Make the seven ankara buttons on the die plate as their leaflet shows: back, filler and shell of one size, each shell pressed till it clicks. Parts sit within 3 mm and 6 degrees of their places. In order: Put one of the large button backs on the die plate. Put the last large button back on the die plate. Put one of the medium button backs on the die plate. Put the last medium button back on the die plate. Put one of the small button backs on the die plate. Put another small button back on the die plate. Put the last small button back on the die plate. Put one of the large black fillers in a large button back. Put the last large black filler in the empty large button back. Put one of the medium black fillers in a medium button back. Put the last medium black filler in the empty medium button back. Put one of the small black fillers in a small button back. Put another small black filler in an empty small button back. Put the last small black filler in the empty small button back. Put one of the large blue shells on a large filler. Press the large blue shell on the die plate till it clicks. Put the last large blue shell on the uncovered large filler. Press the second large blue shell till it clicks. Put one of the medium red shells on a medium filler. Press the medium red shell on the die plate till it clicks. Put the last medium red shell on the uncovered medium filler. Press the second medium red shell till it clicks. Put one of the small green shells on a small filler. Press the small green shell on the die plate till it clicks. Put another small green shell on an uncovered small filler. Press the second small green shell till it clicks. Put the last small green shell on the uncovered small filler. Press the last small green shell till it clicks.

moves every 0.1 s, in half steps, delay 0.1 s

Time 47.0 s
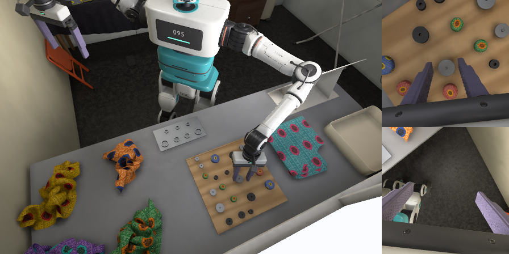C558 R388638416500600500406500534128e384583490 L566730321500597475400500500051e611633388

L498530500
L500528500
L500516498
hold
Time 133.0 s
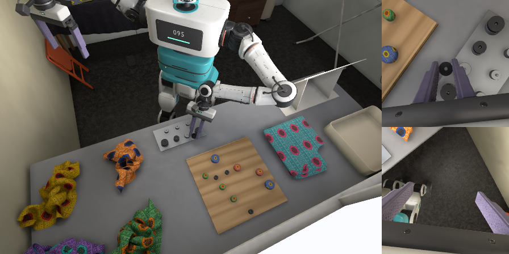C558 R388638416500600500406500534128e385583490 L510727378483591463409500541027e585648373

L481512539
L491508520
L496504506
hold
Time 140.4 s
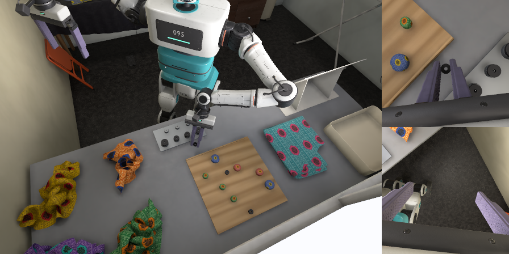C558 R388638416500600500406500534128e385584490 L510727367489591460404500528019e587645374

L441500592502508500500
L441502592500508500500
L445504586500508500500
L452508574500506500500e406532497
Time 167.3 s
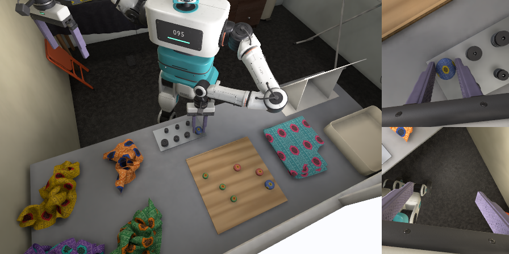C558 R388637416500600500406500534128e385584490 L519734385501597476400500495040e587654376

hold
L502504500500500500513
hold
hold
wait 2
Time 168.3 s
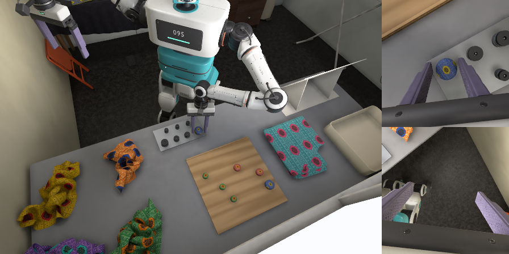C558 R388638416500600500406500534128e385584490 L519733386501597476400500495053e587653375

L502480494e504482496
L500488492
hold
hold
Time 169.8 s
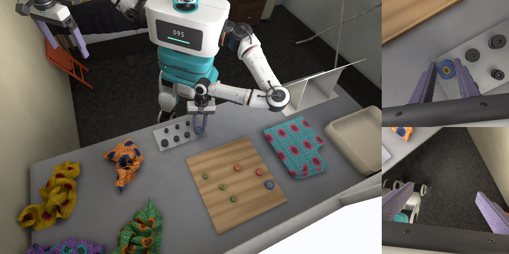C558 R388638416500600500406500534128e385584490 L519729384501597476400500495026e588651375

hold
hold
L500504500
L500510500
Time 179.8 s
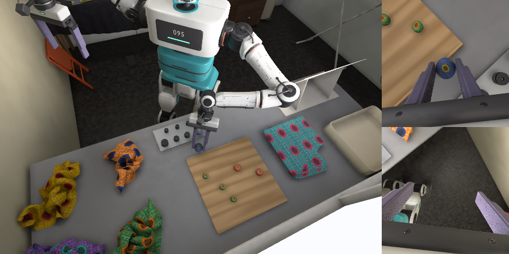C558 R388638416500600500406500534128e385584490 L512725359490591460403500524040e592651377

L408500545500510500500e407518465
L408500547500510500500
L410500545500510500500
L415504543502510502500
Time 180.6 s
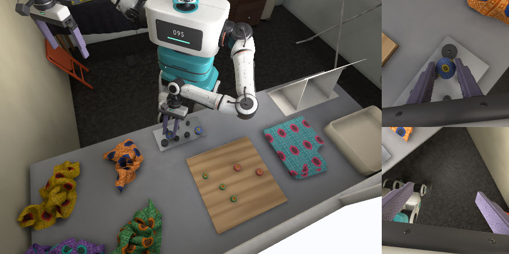C558 R388638416500600500406500534128e385584490 L480727375486591462407500536040e559659371

hold
L500500498
hold
L498500494
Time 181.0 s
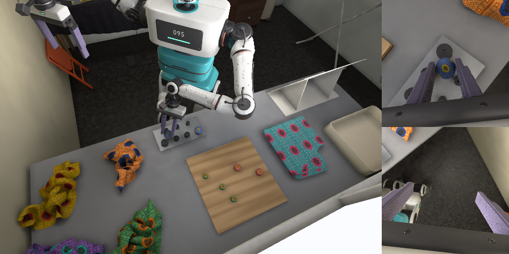C558 R388638416500600500406500534128e385584490 L478728376485591462407500536040e557660371

L487502470
L478504445e492486496
L481510455
L491518478
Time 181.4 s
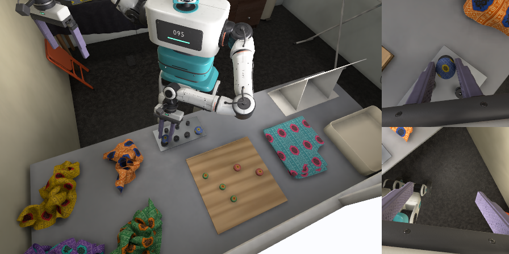C558 R388638416500600500406500534128e385584490 L475729368485591462407500536040e556658370

L496520494
L500518500
L500516502
L500514500
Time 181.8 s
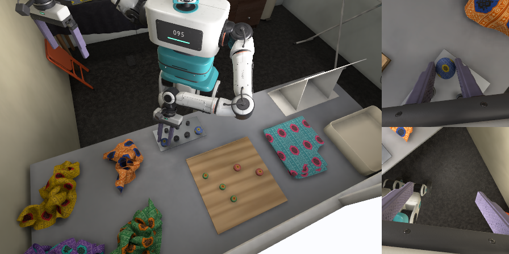C558 R388638416500600500406500534128e385584490 L475732367485591462407499536040e556660371

hold
hold
hold
L500504500500500498513
hold
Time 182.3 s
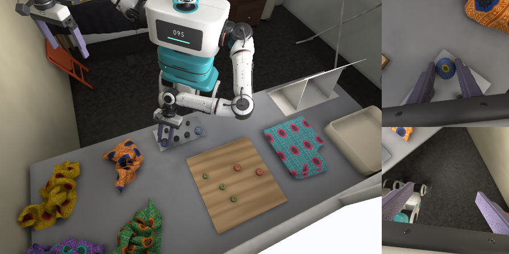C558 R388638416500600500406500534128e385584490 L475733367485591462407499536040e556660371

hold
hold
L500492500
L500478500
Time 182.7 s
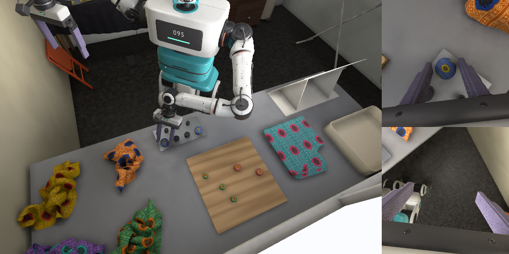C558 R388638416500600500406500534128e385584490 L475734367485591462407500536053e556660371

L500474498
L498480494
L498488494
L498496496
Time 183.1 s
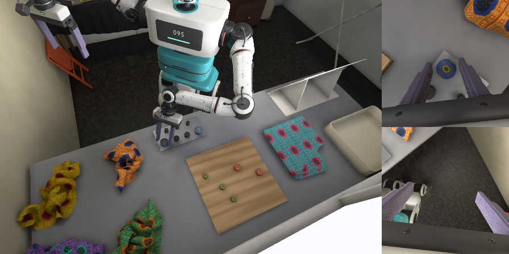C558 R388638416500600500406500534128e385584490 L474729366485591462407500536053e556658370

hold
L500500500
hold
L500500500500500500460
L500500500500500500460
L500500500500500500460
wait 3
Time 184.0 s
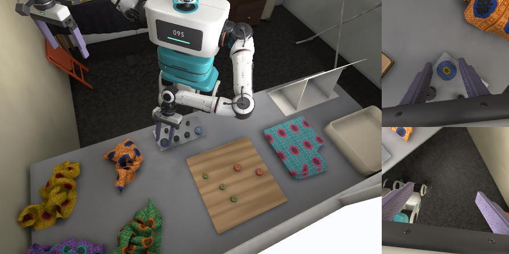C558 R388638416500600500406500534128e385584490 L474729366485591462407500536053e556658370

hold
L500500500500500500460
L500500500500500500472
hold
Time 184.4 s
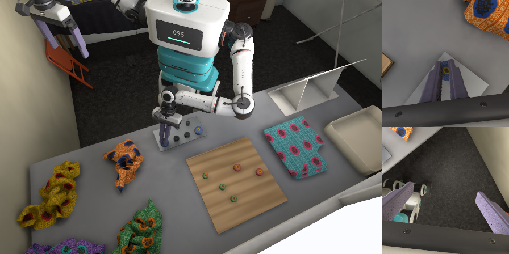C558 R388638416500600500406500534128e385584490 L474729366485591462407500536013e556658370

hold
hold
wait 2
L500502500
L500508500
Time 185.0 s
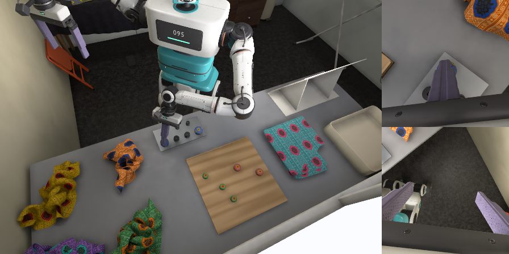C558 R388638416500600500406500534128e385584490 L474729366485591462407500536000e556658370

L500514500
L500516500
L500518502
L500522502
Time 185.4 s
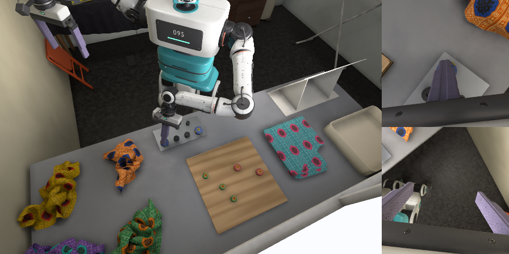C558 R388637416500600500406500534128e385584490 L474730366485591462407500536000e556659371

L500524500
hold
hold
L500504500
L504488500502500500540
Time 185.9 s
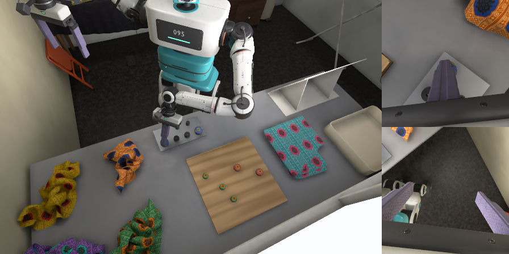C558 R388637417500600500406500534128e385584490 L474730366485591461407500536000e556659371

L522486491500498500540
L547494484500496500540
L573502476500494500540e574484500
L589502471500494500500e590480505
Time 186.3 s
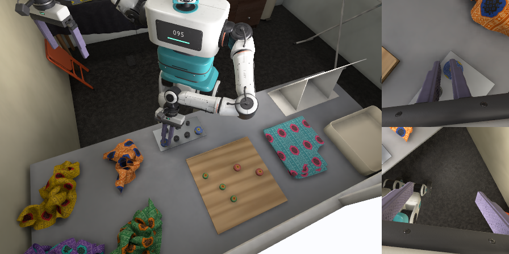C558 R388637416500600500406500534128e385584490 L481729364486591462406500534040e565657370

L593500467500494500500e598478511
L595500467500494500500
L595500467500494500500
L595502469500494500500
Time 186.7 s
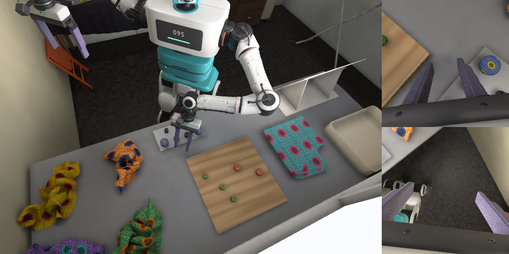C558 R388637416500600500406500534128e385584490 L502729357487591461405500530048e586653375

L595500469500494500500
L595500469500494498500
L595500467502492498500
L593500467502492500500e568470548
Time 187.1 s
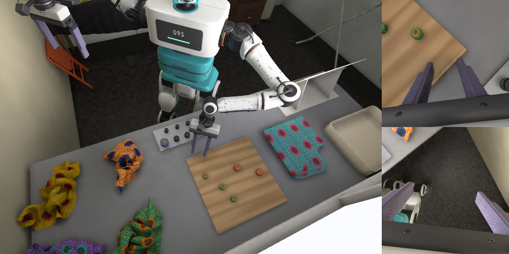C558 R388638416500600500406500534128e384584490 L523729350489591460403500526048e605648385

L595500467500494500500e564470552
L595500467498494500500e558474554
L595500467500494500500
L593500469500494500500
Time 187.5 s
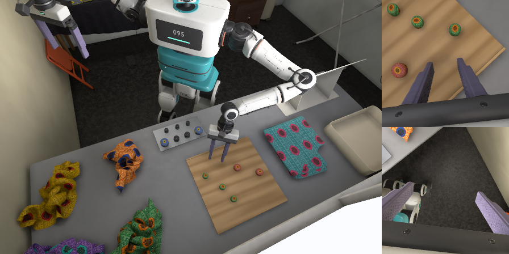C558 R388638416500600500406500534128e385584490 L544729343491591460402500521048e618642396

L587502471500494498500
L579504475500494498500
L561504480
L540506487500496500500
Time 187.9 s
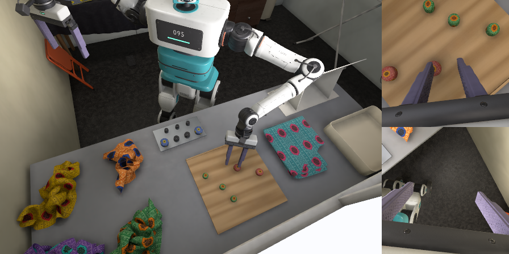C558 R388638416500600500406500534128e385584490 L562730337493591460401500517048e624639405

L520504493
hold
hold
hold
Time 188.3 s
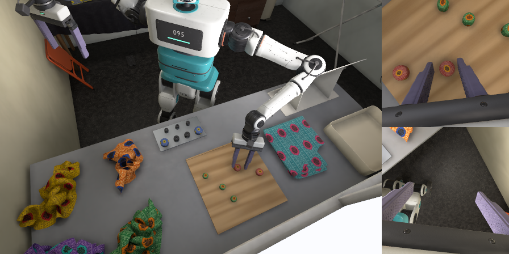C558 R388638416500600500406500534128e385584490 L566730336493591460401500516048e624639406

L498518502500500500495
L496536502
L498532500
L500516500
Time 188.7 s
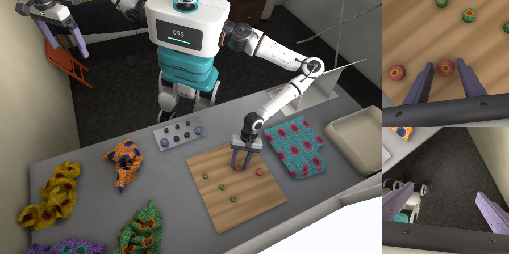C558 R388638416500600500406500534128e385584490 L565735336493591460401500516048e623641404

L500506502
hold
hold
L500500500500500500488
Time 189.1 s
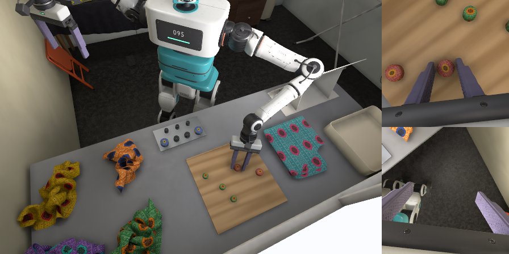C558 R388638416500600500406500534128e385584490 L565736336493591460401500516043e623641404

hold
hold
hold
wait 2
L500480500
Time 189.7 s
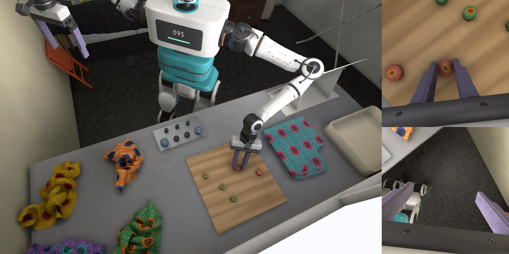C558 R388638416500600500406500534128e385584490 L565736336493591460401500516032e623641404

L498458500
L492448504500502500500
L482454511
L461472523500504500500
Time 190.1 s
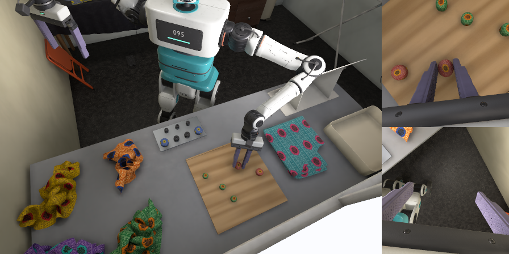C558 R388638416500600500406500534128e385584490 L564729336493591460401500516032e624639406

L441490536500506500500
L426500548500506500500
L420500553500506500500e473512461
L418500557500508500500e465512455
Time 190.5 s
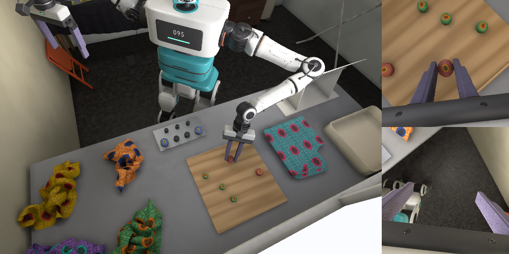C558 R388638416500600500406500534128e385584490 L551725345491591460402500520032e621641400

L420500559500508500500e465514455
L424502564502508500500
L424502566502508500500
L426500568500508500500
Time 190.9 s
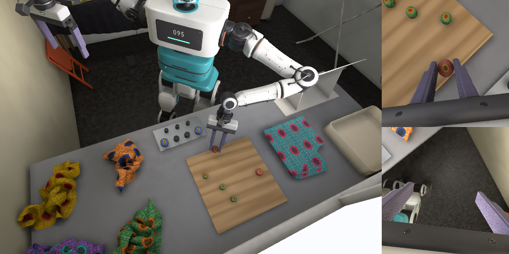C558 R388638416500600500406500534128e385583490 L533725358489591461403500526032e611645390

L428500568500508500500
L430500570500508500500e426534452
L432502572500508500500e418530451
L438504568500508500500e417536461
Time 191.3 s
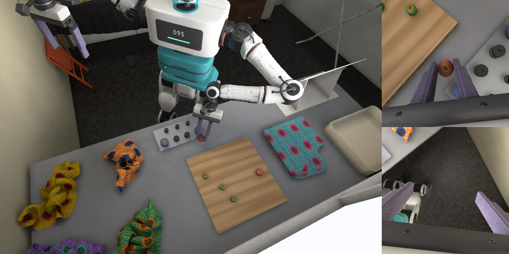C558 R388638416500600500406500534128e385584490 L517725374487591461405500532032e595653379

L446506560502506500500e423538473
L460512549502504500500e440532484
L475512533
L487510518500502502500
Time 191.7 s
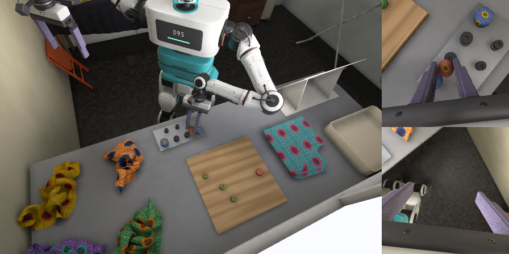C558 R388637416500600500406500534128e385583490 L508727385486591462406500535032e584659376

hold
L500500500
hold
L498500496
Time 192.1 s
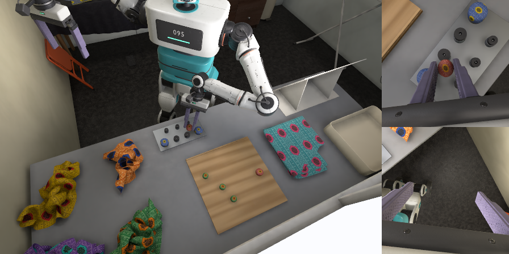C558 R388638416500600500406500534128e384583490 L506728387485591462407499536032e582660376

L491502474
L485504455
L487510464
L495516482
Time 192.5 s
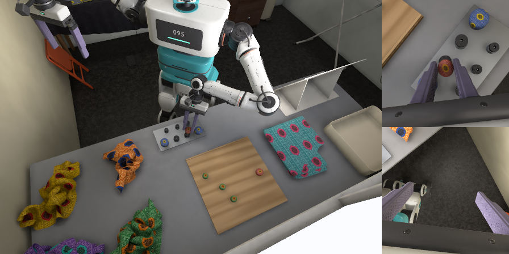C558 R388638416500600500406500534128e384583490 L504729381485591462407500536032e582659375

L498518494
L500518500
L500516502
L500514500
